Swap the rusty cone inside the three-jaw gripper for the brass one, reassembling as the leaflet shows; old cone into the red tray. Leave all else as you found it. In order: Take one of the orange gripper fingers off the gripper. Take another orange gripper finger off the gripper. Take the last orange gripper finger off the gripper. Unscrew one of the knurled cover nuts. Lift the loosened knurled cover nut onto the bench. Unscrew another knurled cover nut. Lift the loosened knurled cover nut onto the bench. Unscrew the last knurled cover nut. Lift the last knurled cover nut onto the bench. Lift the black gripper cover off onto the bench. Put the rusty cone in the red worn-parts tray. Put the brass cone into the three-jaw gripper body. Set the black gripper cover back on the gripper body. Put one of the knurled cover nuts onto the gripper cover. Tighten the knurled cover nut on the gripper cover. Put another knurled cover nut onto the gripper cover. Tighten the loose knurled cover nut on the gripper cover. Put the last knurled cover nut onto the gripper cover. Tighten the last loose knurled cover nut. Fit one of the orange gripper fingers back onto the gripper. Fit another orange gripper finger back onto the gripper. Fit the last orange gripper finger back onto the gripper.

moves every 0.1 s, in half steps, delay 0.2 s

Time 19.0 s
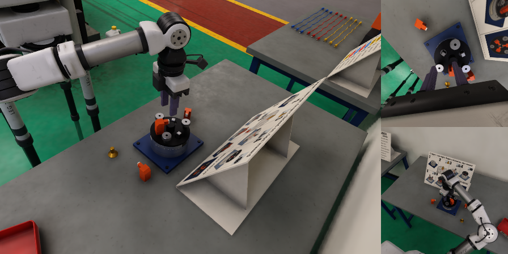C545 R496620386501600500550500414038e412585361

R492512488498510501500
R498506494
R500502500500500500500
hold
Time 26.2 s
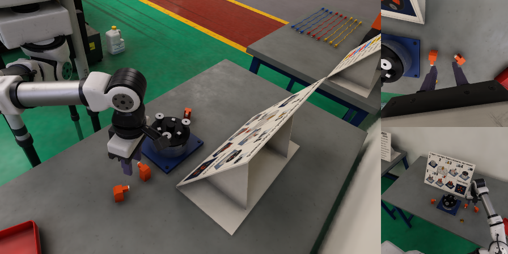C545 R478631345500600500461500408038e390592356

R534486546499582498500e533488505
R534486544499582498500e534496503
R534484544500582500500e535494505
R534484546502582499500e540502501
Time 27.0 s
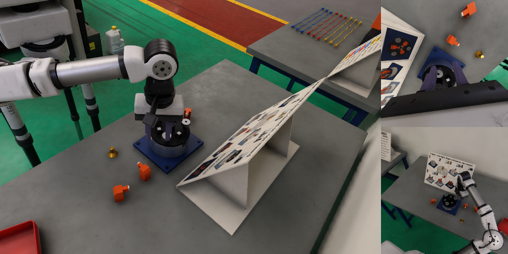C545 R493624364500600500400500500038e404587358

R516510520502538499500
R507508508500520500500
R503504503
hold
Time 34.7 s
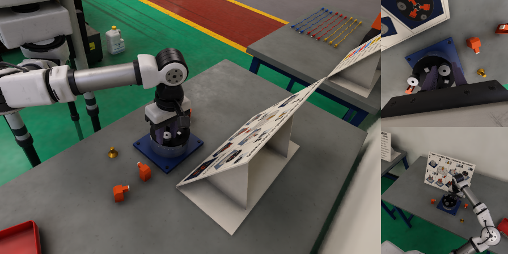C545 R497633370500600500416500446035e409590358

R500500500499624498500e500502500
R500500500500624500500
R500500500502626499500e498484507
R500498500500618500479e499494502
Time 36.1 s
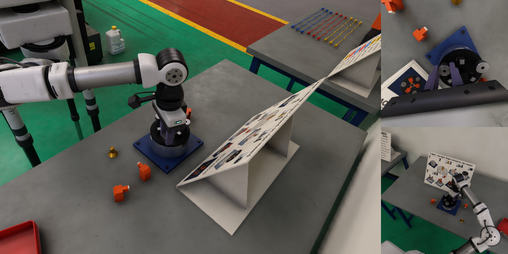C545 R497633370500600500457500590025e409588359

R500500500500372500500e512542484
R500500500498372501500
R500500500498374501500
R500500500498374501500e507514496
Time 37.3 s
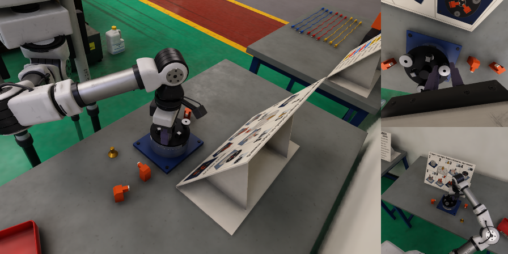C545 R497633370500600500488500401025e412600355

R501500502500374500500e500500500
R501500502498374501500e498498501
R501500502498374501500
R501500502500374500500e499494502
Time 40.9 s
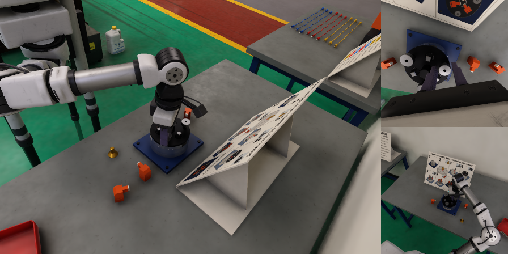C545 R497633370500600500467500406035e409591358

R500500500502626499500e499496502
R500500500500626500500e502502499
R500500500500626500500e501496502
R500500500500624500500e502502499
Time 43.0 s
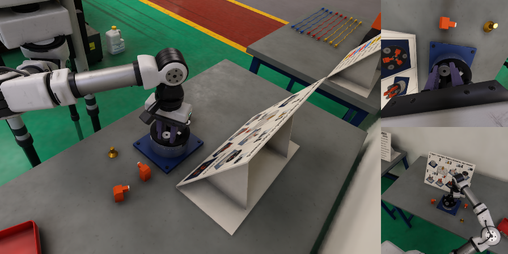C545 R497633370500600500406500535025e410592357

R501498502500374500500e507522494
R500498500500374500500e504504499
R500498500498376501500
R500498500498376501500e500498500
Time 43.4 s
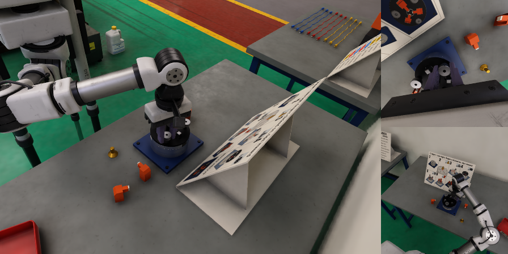C545 R497633370500600500421500439025e412599355

R500498500498374501500
R500498500498374501500e499494502
R500498500498374501500e502498501
R501498502498376501500e496496501
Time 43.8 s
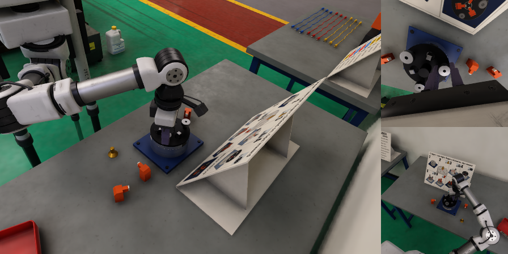C545 R497633370500600500498500400025e412600354

R501498502498376501500e501494502
R501498502498374501500
R500498500498374501500e499492502
R501498502500374500500
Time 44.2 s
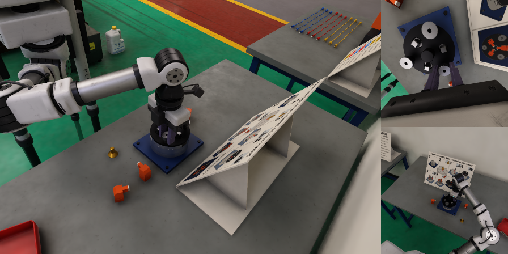C545 R497633370500600500569500427025e412599355

R501498502500376500500e498496501
R501498502500374500500e498498501
R501498502500374500500e500500500
R501498502498374501500e501496502
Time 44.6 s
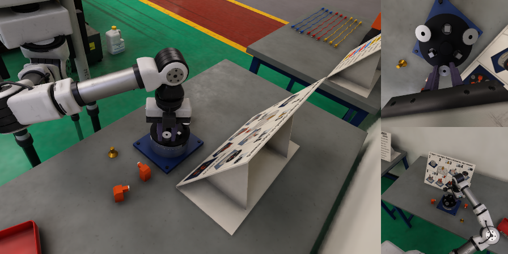C545 R497633370500600500598500519025e412600355

R499498502498376501500
R498498501498376501500
R498498501498382501515e502502499
R501498502498424501510e497484505
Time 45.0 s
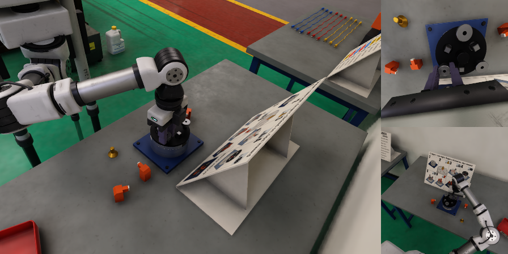C545 R497633370500600500546500589025e412600355

R501498502498470501500
hold
R499500498500508500500
R499502498500550500500
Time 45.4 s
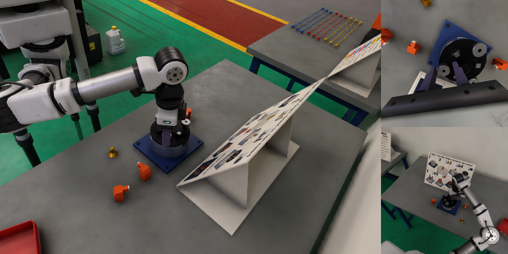C545 R497632370500600500503500600035e412600355

R500502500500596500500
R498500501502620499500
R500500500502626499500e487460514
R500500500502626499500
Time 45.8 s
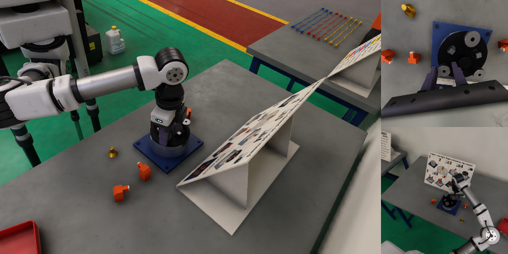C545 R497633370500600500546500589035e411597355

R500498500500626500500e496480507
R500500500500624500500
R500500500502624499500e502502499
R500500500499626498500e498498501
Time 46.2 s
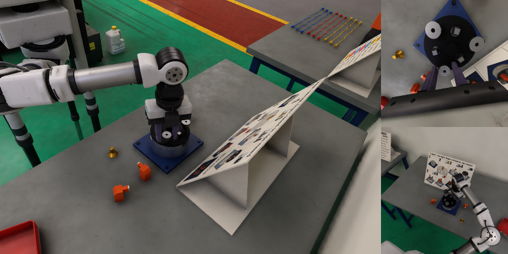C545 R497632370500600500598500519035e409590358

R500500500499626498500e499508496
R500500500500626500500e500500500
R500500500502626499500e501508498
R500500500502626499500e498498501
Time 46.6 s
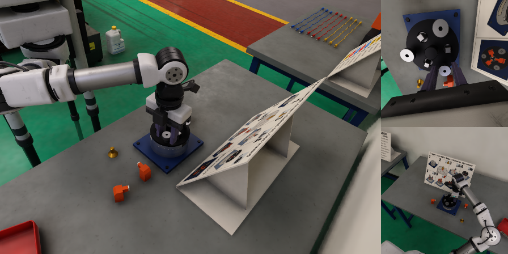C545 R497633370500600500577500436035e409590358

R500500500499624498500e499504498
R500500500500624500500e499496502
R500500500500626500500e500502500
R500500500500626500500e499494502
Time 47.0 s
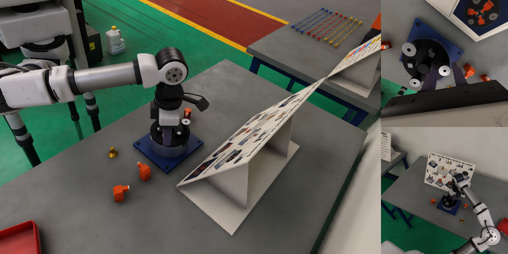C545 R497633370500600500498500400035e409591358

R500500500500626500500e499502498
R500500500500626500500e498496501
R500500500501626498500e499504498
R500500500499626498500e499496502
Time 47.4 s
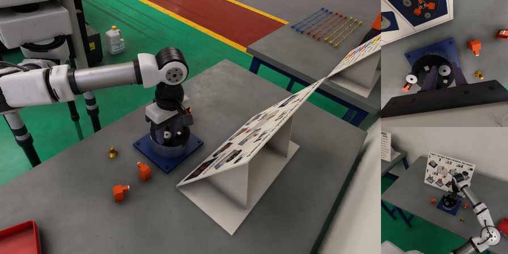C545 R497633370500600500420500440035e409590358

R500500500500624500500e502502499
R500498500502624499500e501494502
R500500500502626499500e499504498
R500500500500626500500
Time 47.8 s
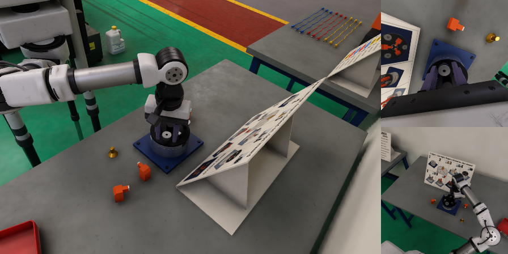C545 R497633370500600500403500524035e409590358

R501500502500618500479e497478511
R500498500500576500500
hold
R500502500500504500500
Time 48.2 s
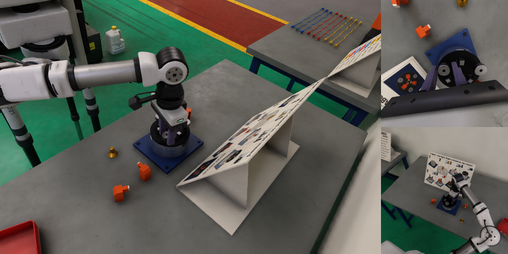C545 R497632370500600500454500589035e409587359

hold
hold
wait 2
R499500502500450500500
R499500502500400500500
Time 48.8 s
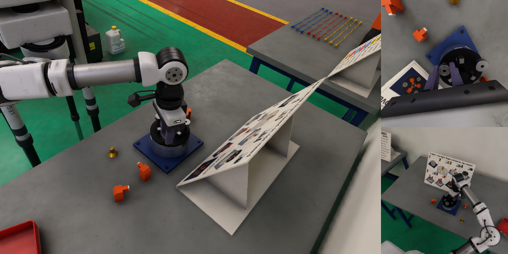C545 R497632370500600500459500591025e409587360

R499500502500374500500
R500500500500372500500
R500500500500372500500
R500500500498372501500e515542485
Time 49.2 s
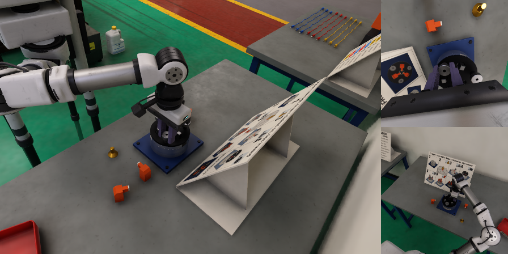C545 R497632370500600500424500565025e409591357

R500500500498374501500
R500500500498374501500e503508497
R500500500500374500500
R500500500498374501500e499492502
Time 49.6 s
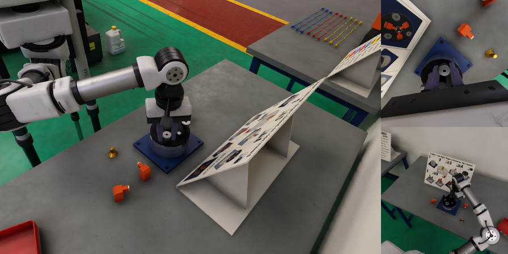C545 R497632370500600500402500480025e412599355

R500500500498374501500
R500500500498374501500e502502499
R500500500499374502500e501496502
R500500500498374501500
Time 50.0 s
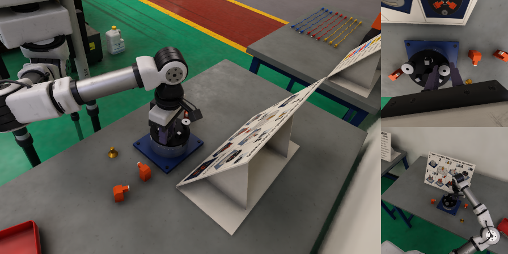C545 R497632370500600500454500411025e412599355

R500500500498374501500e499494502
R501500502498374501500
R501500502498374501500e499492502
R501500502498374501500e498496501
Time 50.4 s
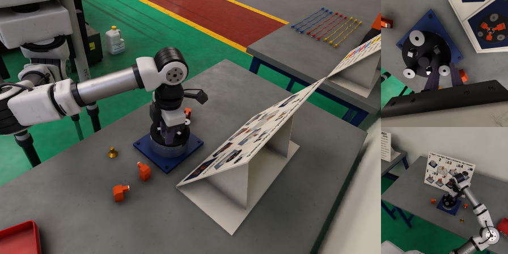C545 R497632370500600501551500414025e412600355

R501500502498374501500e498496501
R501500502500374500500e498498501
R501500502500374500500
R501500502498374501500e500500500
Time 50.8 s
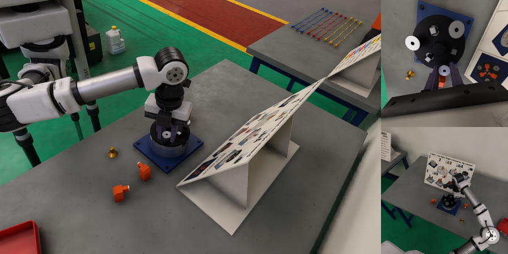C545 R497632370500600500599500486025e412599355

R499500502498374501500e500500500
R499500502500374500500e498496501
R499500502501374502500e500500500
R499500502499382502515
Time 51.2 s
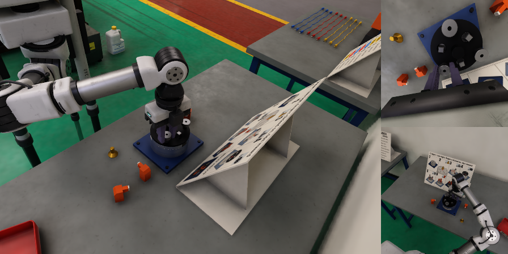C545 R497632370500600500572500569025e412599355

R498500501499424502510
R498500501500468500500
R500500500500494500500
R500500500500508500500
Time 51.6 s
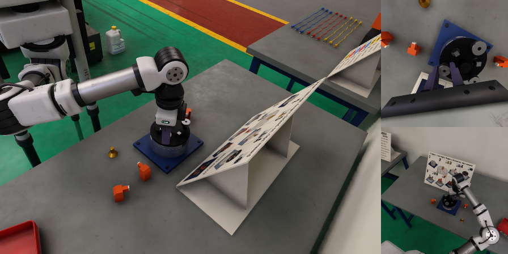C545 R497632370500600500504500600034e412601354

R500500500500546500500
R500500500500588500500
R500500500500610500500
R500500500500616500500e489462513
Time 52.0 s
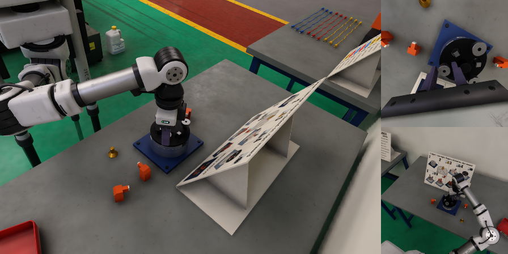C545 R497632370500600500514500599035e412600354

R500500500502616499500
R500500500502616499500
R500500500502614499500e493482506
R500500500499614498500e497490503
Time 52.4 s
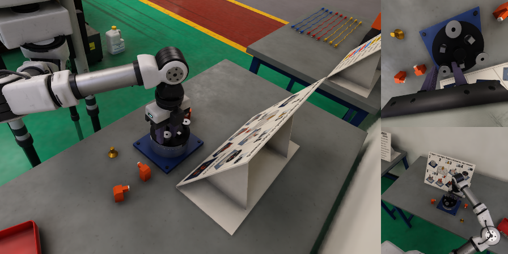C545 R497632370500600500581500559035e410593357

R500500500500614500500e497492503
R500500500500616500500e500500500
R500500500500616500500e500500500
R500500500499614498500e499506498
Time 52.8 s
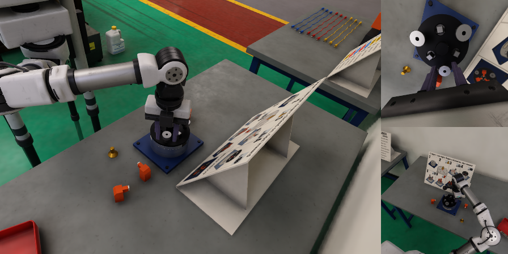C545 R497632370500600500600500491035e409590358

R500500500499614498500
R500500500502616499500e500500500
R500498500502616499500e500498500
R500500500502614499500e501508496
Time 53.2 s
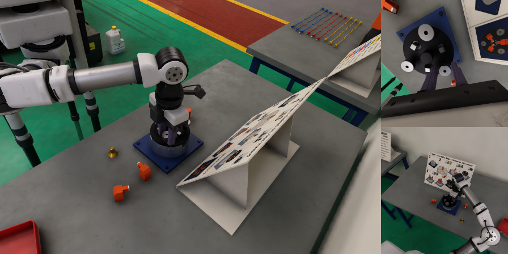C545 R497632370500600500553500415035e409590358

R500500500500614500500e498498501
R500500500500608500479e503508497
R500500500500570500500e503512495
R500500500500528500500
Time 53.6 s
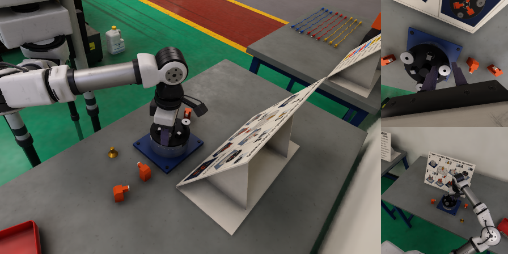C545 R497632370500600501474501404035e409590358

hold
hold
hold
hold
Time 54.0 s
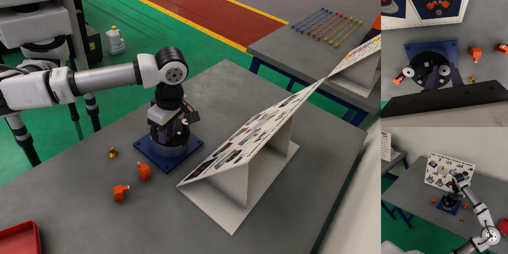C545 R497632370500600500445500417026e410592357

hold
R500500500500454500500
R500500500498408501500
R500498500498386501500
R501498502500386500500
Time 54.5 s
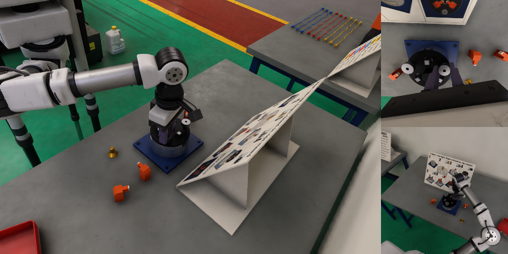C545 R497632370500600500464500407025e410592357

R501498502500386500500
R501496502498384501500e506508498
R501496502498384501500e502502499
R501496502500384500500e499492502
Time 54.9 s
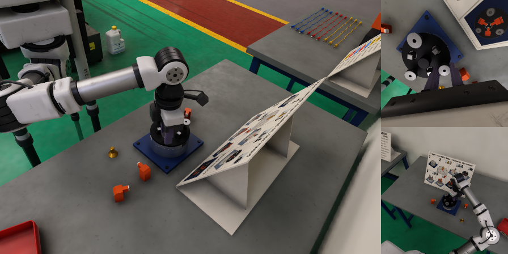C545 R497632370500600500533500406025e412599355

R501496502500384500500e499494502
R501494502500386500500
R501494502500386500500e501496502
R501494502500384500500
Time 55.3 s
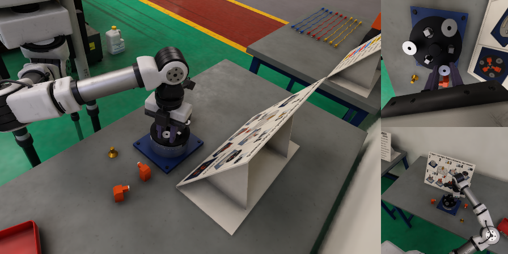C545 R497632370500600500596500471025e412599355

R499492502500384500500e502500499
R501496502500384500500e496494501
R500498500500386500500
R500498500498386501500e502498501
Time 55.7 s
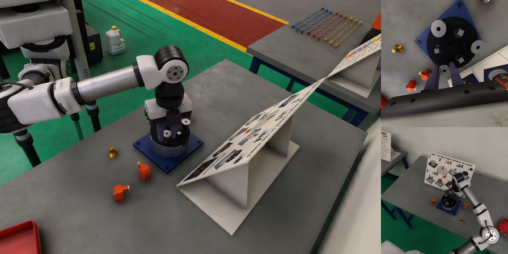C545 R497631370500600500587500550025e412600355

R500500500499386502500e501496502
R498498501498392501500
R500498500500430500500
R500500500
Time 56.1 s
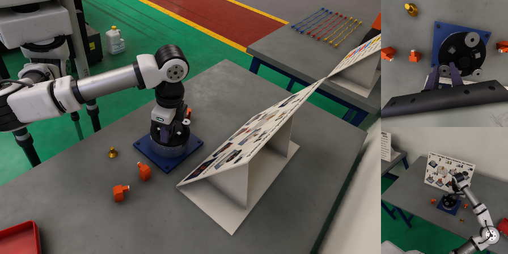C545 R497631370500600500532500595025e412599355

R500500500501496502500
hold
hold
R500492500
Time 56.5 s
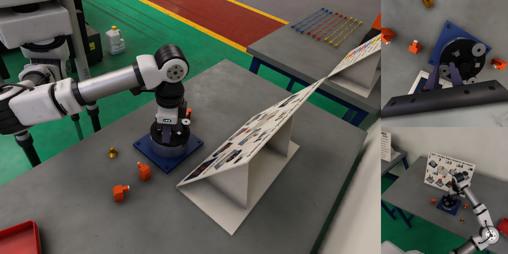C545 R497631370500600500502500600025e413600355

R501484502
R501480502
R500484500
R499490498
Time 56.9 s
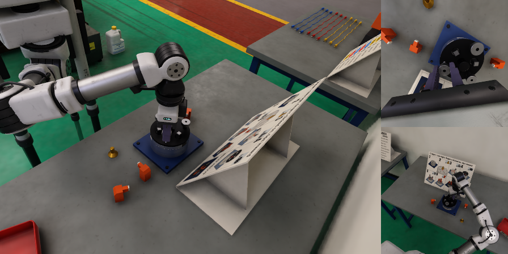C545 R497629370500600500502500600025e413600355

hold
hold
hold
R497498490500510500500
R494498479500526500500
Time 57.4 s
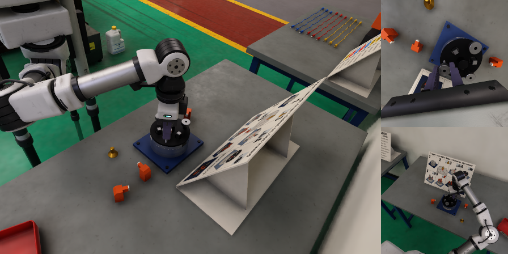C545 R497627370500600500502500600025e414599355

R488506460500550500500
R486520444500570500500
R484528432499582498500
R484530430499586498500
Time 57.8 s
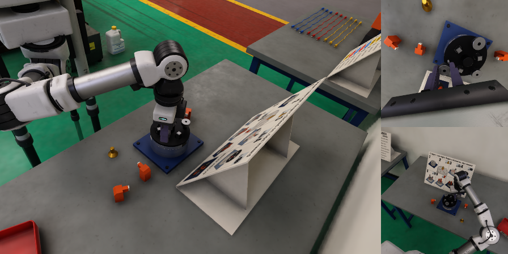C545 R496628366500600500520500598025e412598355

R482530430500586500500
R482532430500588500500e475496499
R481532428500588500500
R481530428499588498500
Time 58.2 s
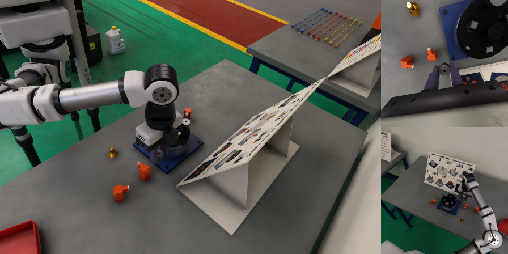C545 R493634352500600500572500569025e406599354

R484530430499586498500
R484530430500586500500
R484530430500586500500
R483530434500582500500
